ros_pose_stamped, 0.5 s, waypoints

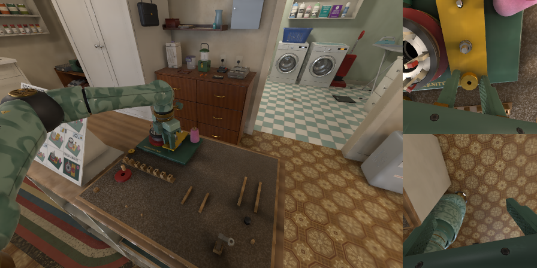R 402 -363 232, -1 0 -100, 0 -100 0, 110. L 567 343 72, 0 0 -100, -34 -94 0, 31. Base. Camera 197 35 470, 73 33 -60, 41 -91 0
right_pose: {position: {x: 0.4017, y: -0.3630, z: 0.2325}, orientation: {x: -1.000, y: 0.001, z: 0.004, w: 0.001}}
right_gripper: {position: 0.1100}
left_pose: {position: {x: 0.5666, y: 0.3432, z: 0.0718}, orientation: {x: -0.985, y: 0.173, z: 0.000, w: 0.002}}
left_gripper: {position: 0.0315}
base: {forward: 0.0000, left: 0.0000, turn_left: 0.000}

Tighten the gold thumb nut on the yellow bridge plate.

right_pose: {position: {x: 0.4018, y: -0.3630, z: 0.2325}, orientation: {x: -1.000, y: 0.001, z: 0.004, w: 0.001}}
left_pose: {position: {x: 0.5663, y: 0.3434, z: 0.0719}, orientation: {x: -0.921, y: -0.389, z: 0.001, w: 0.001}}
base: {forward: 0.0001, left: -0.0001, turn_left: 0.000}
